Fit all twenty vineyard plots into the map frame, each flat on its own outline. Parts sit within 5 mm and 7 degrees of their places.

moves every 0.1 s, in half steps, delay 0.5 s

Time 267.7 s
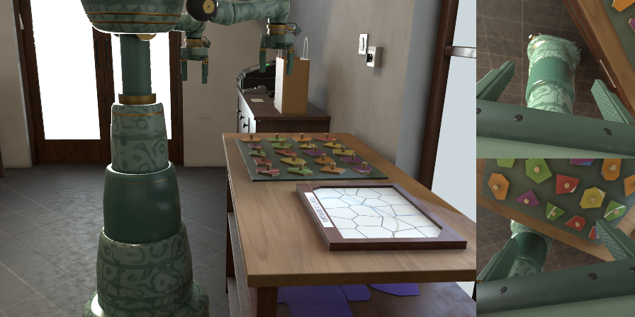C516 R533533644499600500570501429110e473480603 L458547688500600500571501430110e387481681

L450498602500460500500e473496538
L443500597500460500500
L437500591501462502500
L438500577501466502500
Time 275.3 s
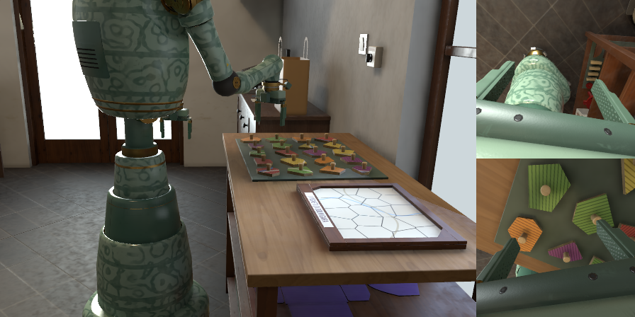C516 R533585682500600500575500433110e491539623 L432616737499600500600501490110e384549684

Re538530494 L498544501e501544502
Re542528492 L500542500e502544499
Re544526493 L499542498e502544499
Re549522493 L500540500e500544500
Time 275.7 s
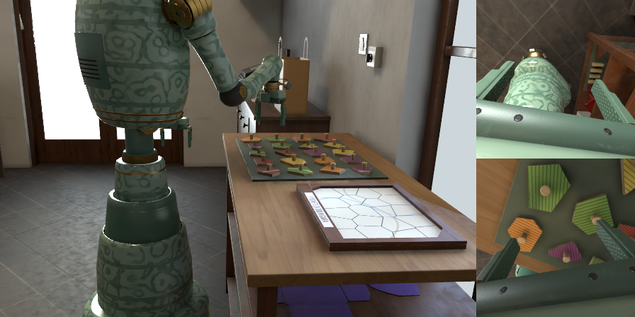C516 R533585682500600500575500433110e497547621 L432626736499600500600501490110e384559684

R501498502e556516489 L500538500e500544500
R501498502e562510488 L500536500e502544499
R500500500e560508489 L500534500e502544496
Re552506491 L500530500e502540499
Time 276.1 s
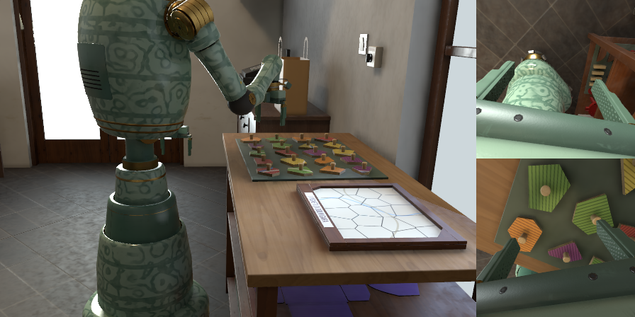C516 R533585682500600500575500433110e504554619 L432635737499600500600501490110e384568684

Re541504495 L500526500e500532500
Re529502498 L500524500e500524500
Re521504500 L500520500e500520500
L500514500e500516500
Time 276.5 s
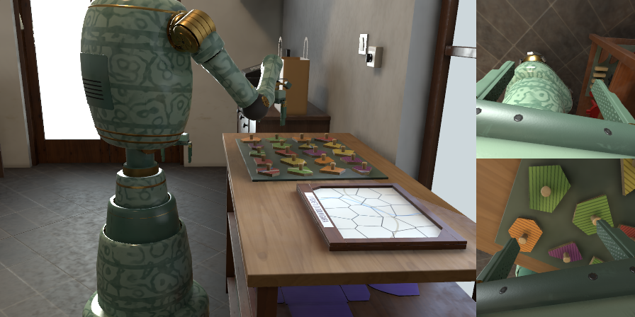C516 R533585682500600500575500433110e516558617 L432643737499600500600501490110e384577684

R500502500 L500510500e500512500
R500502500 L500508500e500506500
hold
L499500498
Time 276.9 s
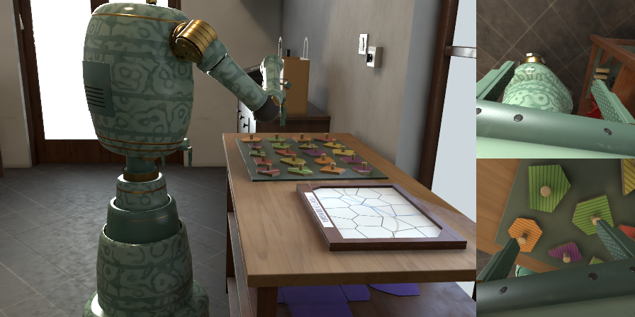C516 R533585682500600500575500434110e525559616 L432649737499600500600501490110e385584683

hold
hold
R500498500
R499486498
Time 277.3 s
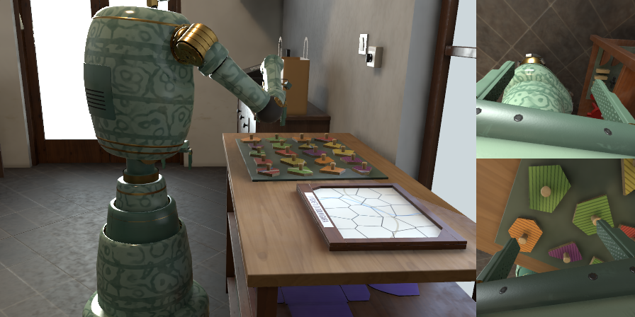C516 R533585682500600500575500434110e527560616 L432651737499600500600501490110e385587683

R499468498
R500444500
R499444503
R501466502
R500490500
hold
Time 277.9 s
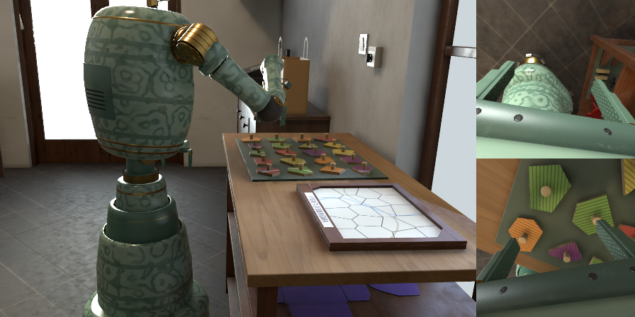C516 R533584682500600500575500434110e528559616 L432651737499600500600501490110e385587683

hold
hold
R502500499502500499500
R507502501501498495500 L500500500
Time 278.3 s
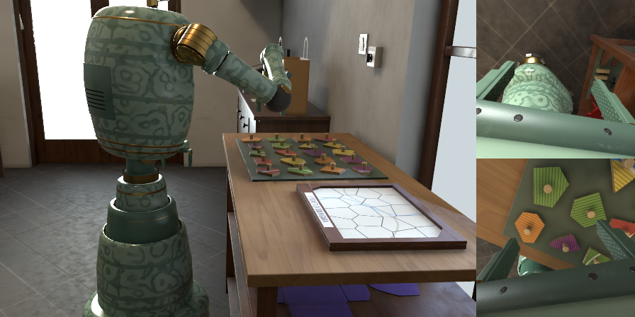C516 R533574682500600500575500434110e534550616 L432651737499600500600501490110e385587683

R514506501501494490500
R521508504502490483500
R530508504502486478500e503498494
R538508506502482471500e506496490
R543506507502478467500e503500489
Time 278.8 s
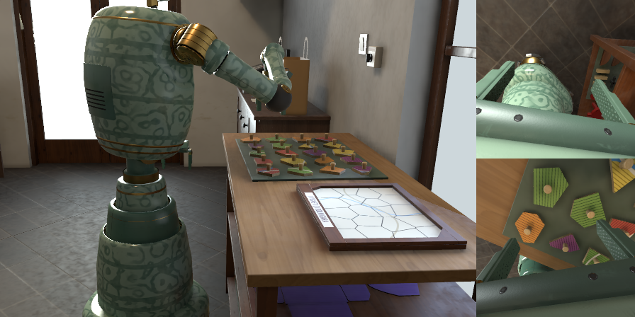C516 R533574682501600501575500434110e534550616 L432651737499600500600501490110e385587683

R545504511502474462500e500504488
R550498515503470457500e500504488
R551494521503466452500e501504486
R550486527501460449500e500504484
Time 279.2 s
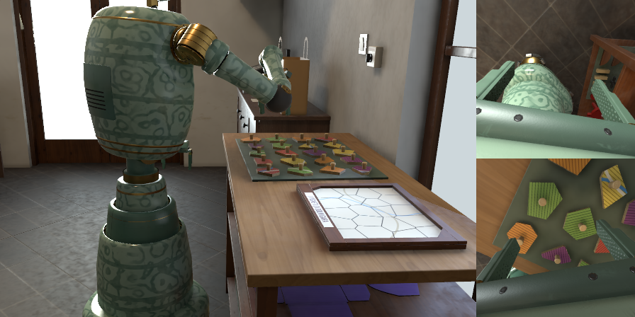C516 R538576683514599502579490440110e534551615 L432651737499600500600501490110e385587683

R545478534502456446500e500504484
R536470539501452442500e499506482
R522464547499448438500e500506479
R507458553497444435500e500506479
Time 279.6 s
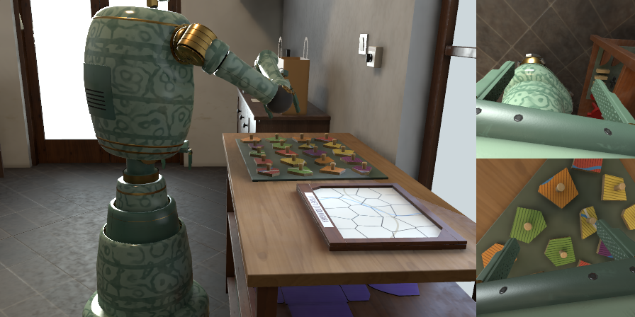C516 R549577686540591509584467456110e535551613 L432651737499600500600501490110e385587683

R488452560498440432500e499506478
R467448563498436432500e500504475
R446444563497434430500e501502477
R429442561499434429500e502500478
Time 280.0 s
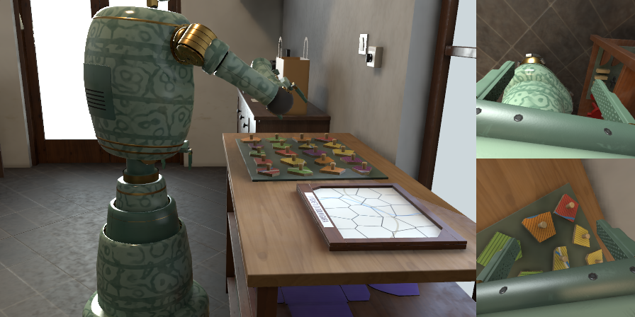C516 R557572693567569527574435482110e535551610 L432651737499600500600501490110e385587683

R416442559500434427500e503498480
R409440554499434425500e504494484
R406438549499438422500e509488488
R411438542502442418500e511484491
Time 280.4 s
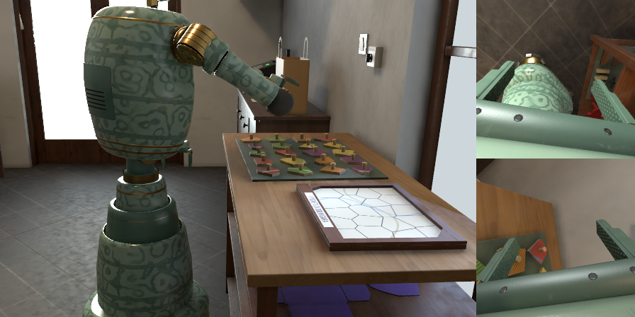C516 R554562706574534558536407509110e535552606 L432651737499600500600501490110e385587683

R414444535501444417500e513480495
R424450527500448415500e515476498
R434462522499452413500e514474501
R442476515498454411500
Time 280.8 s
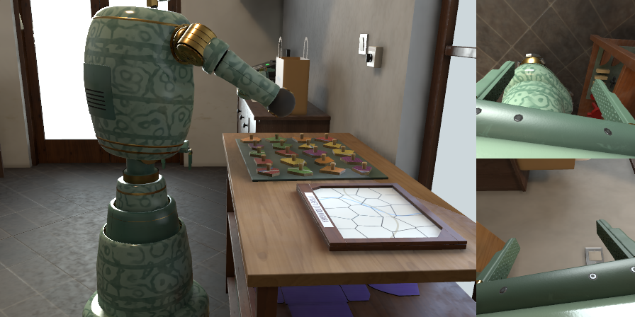C516 R536549718548502587477404514110e536552602 L432651737499600500600501490110e385587683

R451494507496456412500
R461514499492458413500
R469530495489460416500
R478546490485460421500
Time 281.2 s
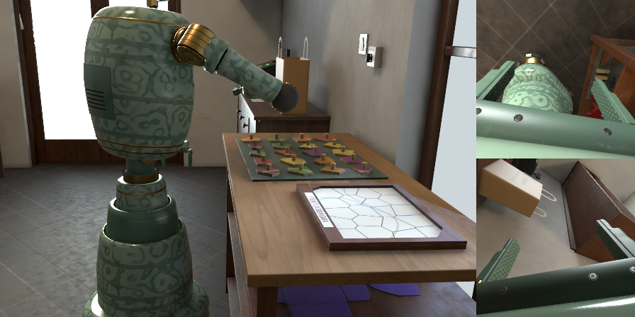C516 R519538725507484599424435495110e538548602 L432651737499600500600501490110e385587683

R486560483481460426500
R495570475474460430500
R504576470470462434500
R511580464467462438500
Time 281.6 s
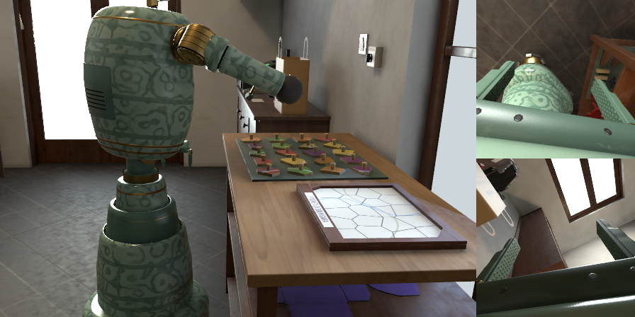C516 R509539726469497595405491469110e541542603 L432651737499600500600501490110e385587683

R520580459463464443500
R529572454461466448500e506462531
R539562450461470451500e505464529
R549552449462472453500
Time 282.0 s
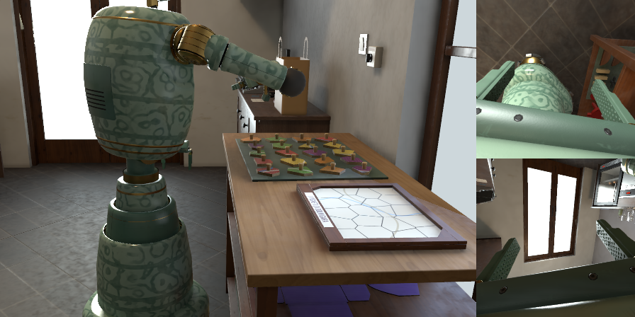C516 R507552723451532581425531442110e543536605 L432651737499600500600501490110e385587683

R555540450463474455500
R559530450465478458500
R560520452468482463500
R558510456470484467500
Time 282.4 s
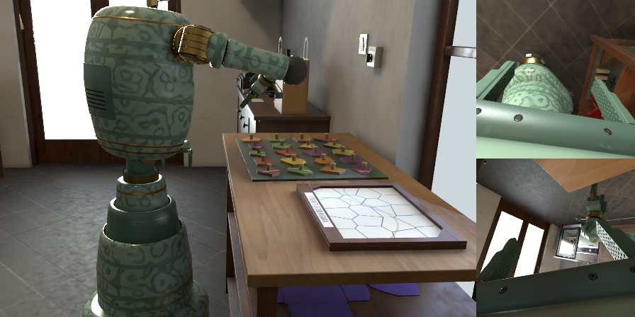C516 R512568714454570555457537417110e545527611 L432651737499600500600501490110e385587683

R554504462473486469500
R550498467478490473500
R543496471481492479500
R536494477486494483500
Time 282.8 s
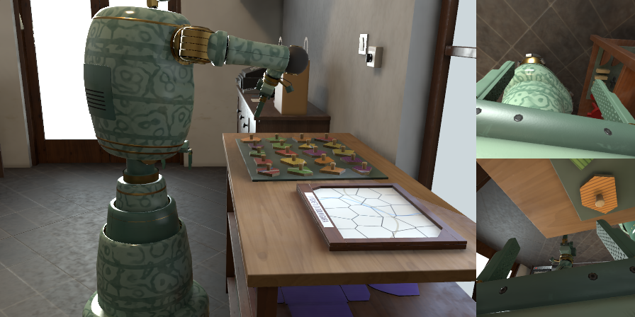C516 R524577703473592527483523404110e546520616 L432651737499600500600501490110e385587683

R526494485488494486500
R517494490492496491500
R508496493
R501498497499500498500
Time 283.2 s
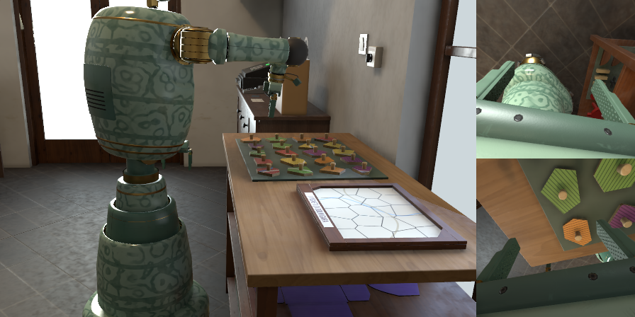C516 R536577696491599508495508400110e546513619 L432651737499600500600501490110e385587683

hold
R498500501
hold
hold
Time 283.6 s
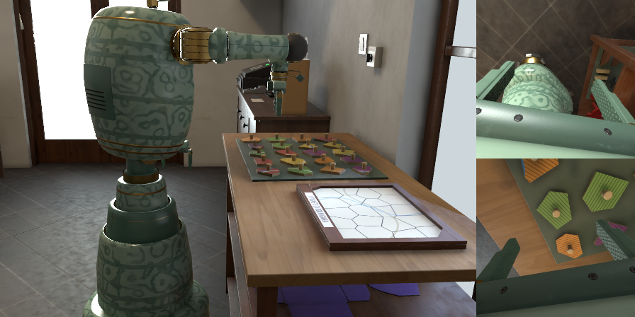C516 R541576693499600501499501400110e546510621 L432651737499600500600501490110e385587683

R499498498e502508499 L500504500
Re503510498 L499510498
R500498500e504510500 L497516499e500516500
R500496500e506508499 L498520501e500520500
Re509510500 L500526500e501526502
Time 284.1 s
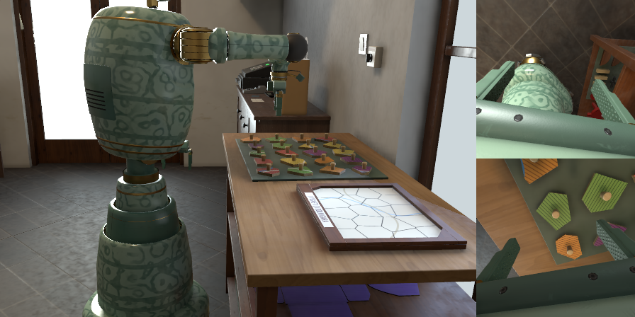C516 R541576693500600500499500400110e546510621 L432651737499600500600501490110e385587683

Re509512500 L500530500e500532500
R500498500e511514499 L499534498e500536500
Re512516500 L499538498e500540500
Re512518500 L499540498e501542502
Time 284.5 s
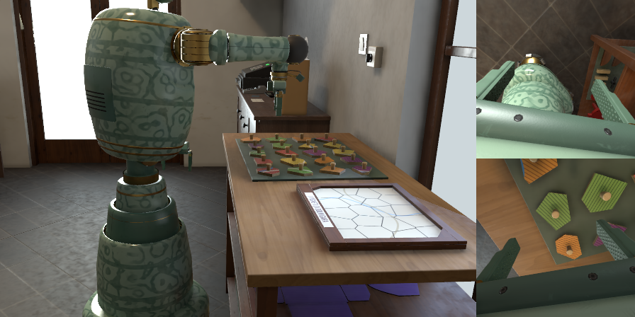C516 R541576693500600500499500400110e546512620 L432653737499600500600501490110e385589683

Re512518500 L498542501e501542502
Re512516500 L498544501500500500500e501542502
Re512518500 L500544500e501542502
Re510518501 L500544500e501542502
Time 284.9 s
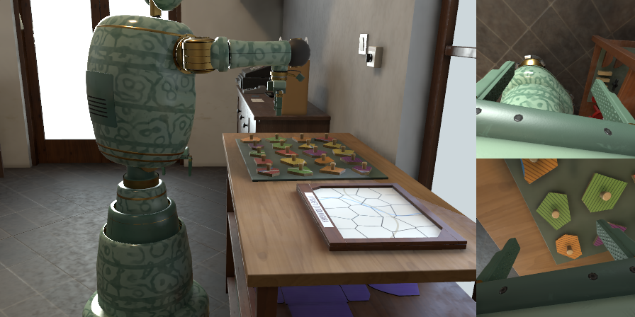C516 R541576693500600500499500400110e548514620 L432660737499600500600501490110e385595683

Re510518501 L500542500e500540500
Re511518503 L499540498e500540500
Re511518503 L500538500e500540500
Re509518504 L500536500e502540499
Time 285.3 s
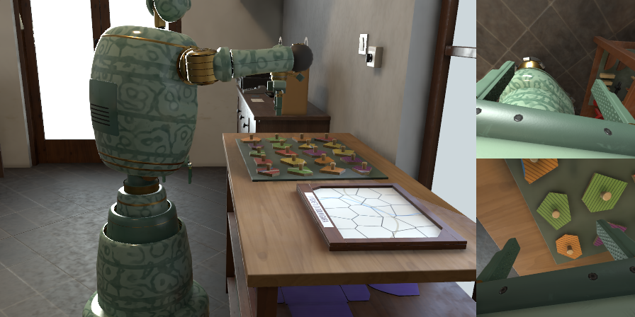C516 R541576693500600500499500400110e551518620 L432669737499600500600501490110e385604683

R500500500e508516502 L500530500e502534499
Re506514503 L499526498e500528500
Re505510501 L500520500e498522501
L500516500e501518502
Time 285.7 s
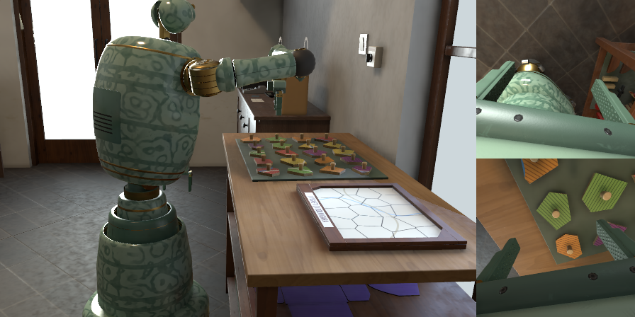C516 R541576693500600500499500400110e553522621 L432678736499600500600501490110e385612683

R498502501 L500512500e500512500
L500506500
hold
R499500498
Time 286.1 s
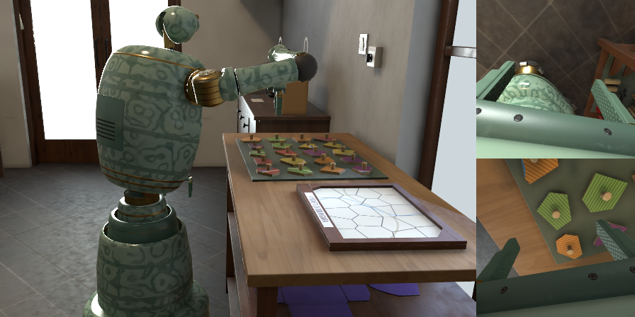C516 R541576693500600500499500400110e555526621 L432685737499600500600501490110e385620683

hold
hold
R500502500500500500460
R499508498500500500460
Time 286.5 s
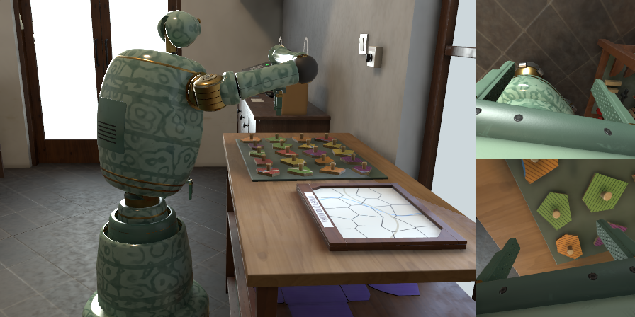C516 R541576693500600500499500400110e555527622 L432687737499600500600501490110e385623683

R499518498500500500460
R499534498500502500466
R500548500500504500500
R499556498500504500500
R499554498500504500500
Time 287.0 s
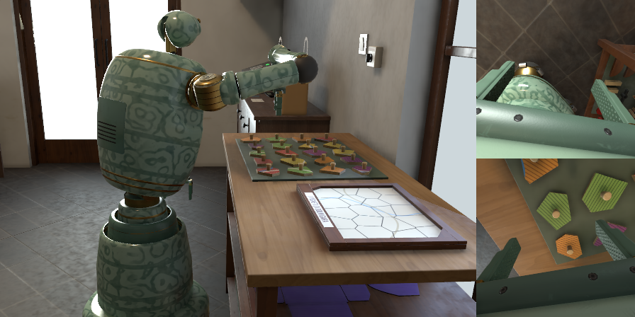C516 R541576693500600500499500400093e555527621 L432687737499600500600501490110e385622683

R499542498
R499526498
R499512498
hold
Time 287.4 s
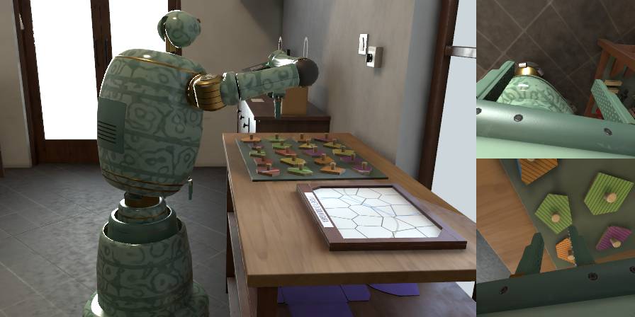C516 R541583693500600500497500400036e556530621 L432687737499600500600501490110e385622683

hold
hold
hold
hold
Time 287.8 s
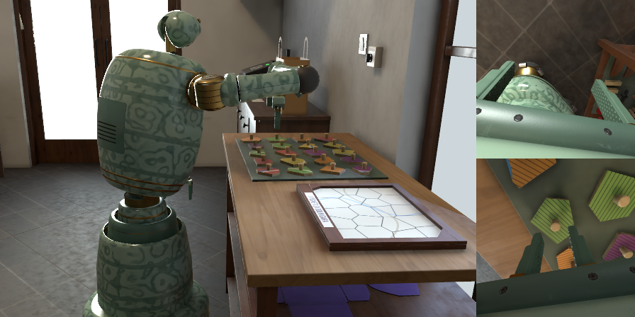C516 R541592692500600500496500400036e557535621 L432687737499600500600501490110e385622683

hold
R499498498
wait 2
R500498500
R500502500
R500516500
R500532500502500499500
R503538501
R502534499
R500524500
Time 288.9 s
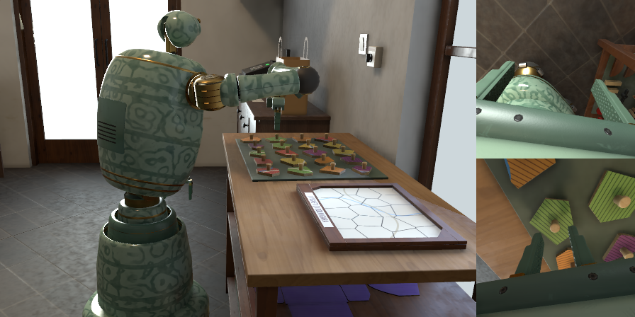C516 R541593692500600500496500400036e557536621 L432687737499600500600501490110e385622683

R500514500499500498464
hold
hold
R499500498
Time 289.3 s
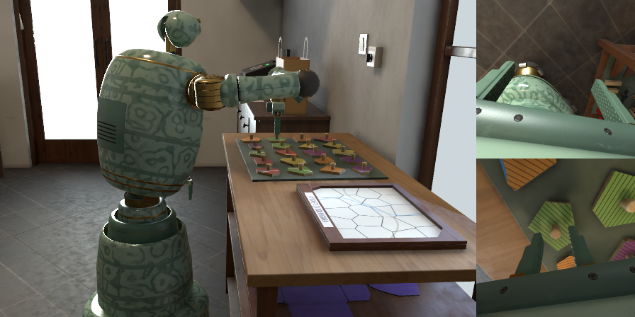C516 R541598692500600501496501400036e557539621 L432687737499600500600501490110e385622683

R499498498
R499486498
R499470498
R501452490
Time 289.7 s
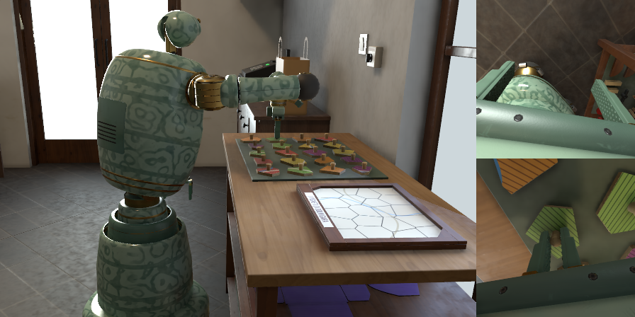C516 R541602693501600500496500400014e557541622 L432687737499600500600501490110e385622683

R503444477500502500500
R508448454
R515460429500504500500
R521478403500506500500
R523494383500508500500
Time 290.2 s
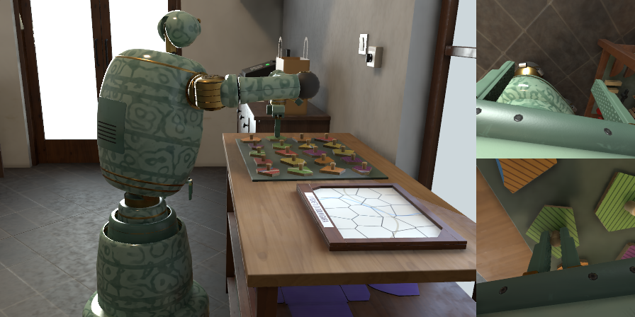C516 R541599692501600500496500400014e557539621 L432687737499600500600501490110e385622683

R525500371498508501500
R524500369498506501500
R521500368498506501500
R522502365498508501500
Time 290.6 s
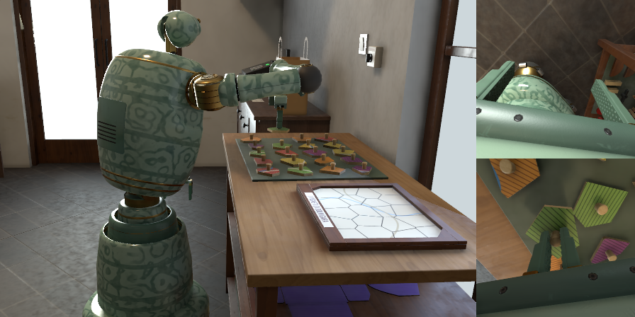C516 R543589683501600501494501400014e558534611 L432688737499600500600501490110e385622684

R523500367498508501500
R521500368497506499500
R519500367497506499500
R518502366497508499500
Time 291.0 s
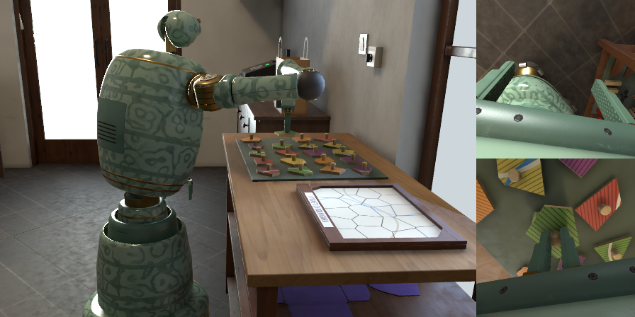C516 R548588658501600502489502401014e554536585 L432687737499600500600501490110e385622683

R518500366498508501500
R519500367498508501500e406534436
R517500368498508501500e412532451
R515502365497508499500e412510458
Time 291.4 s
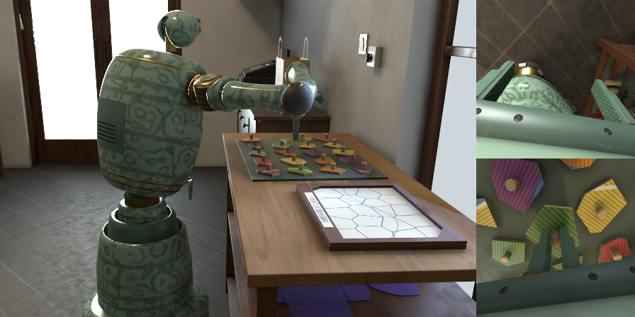C516 R553588631501600502484502401014e541544559 L432687737499600500600501490110e385622684

R512500364497506499500e415496463
R512500364496506500500e427488473
R513498366498508501500
R512500364498508501500
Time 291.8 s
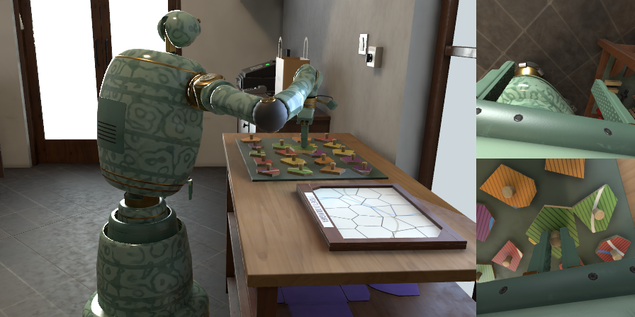C516 R557588603501600502479502402014e521552542 L432687737499600500600501490110e385623683

R511500365497508499500
R509500366497508499500
R509500366497508499500
R508500364497506499500e492494498
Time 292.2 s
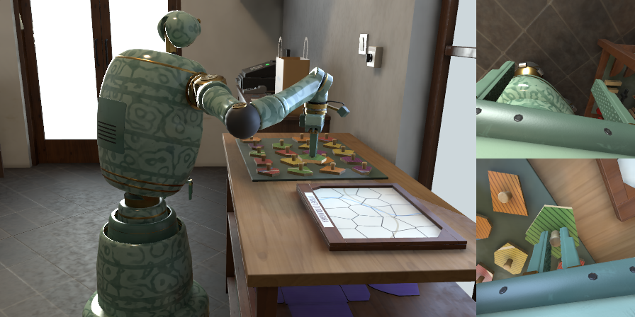C516 R560588576500600501474501403014e503553534 L432687737499600500600501490110e385623683

R508500364497506499500e507496501
R505502368497508499500e521506504
R504506382497508499500e530516508
R503508404e532506507
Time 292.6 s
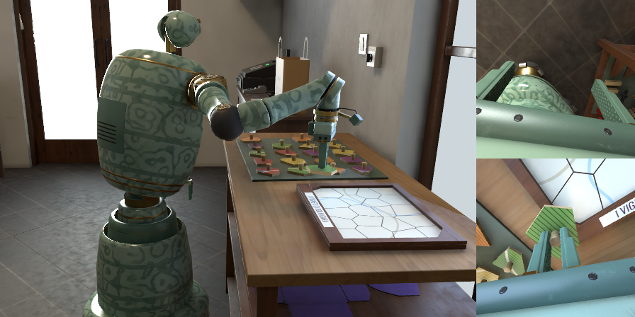C516 R563588549500600501468501405014e495554532 L432687737499600500600501490110e385623683

R502510435497502499500e521496504
R500510459498502501500
R500508479
R501508493
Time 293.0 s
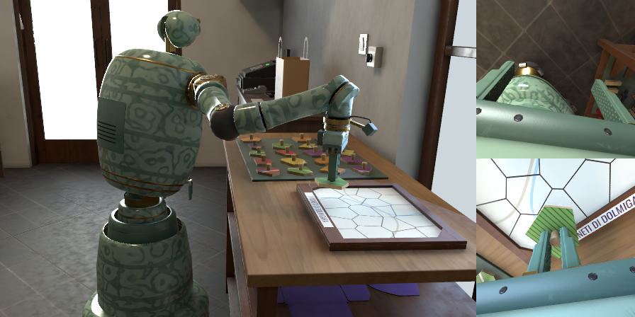C516 R565589521500600502464501407014e496554533 L432687737499600500600501490110e385622683

R499506498
R499504498
hold
hold
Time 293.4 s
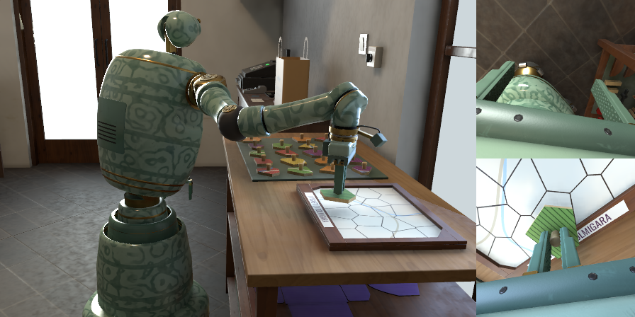C516 R565591506500600501461501408014e501555534 L432687737499600500600501490110e385622683

hold
R503498501499500498500
R509500500
R512500500
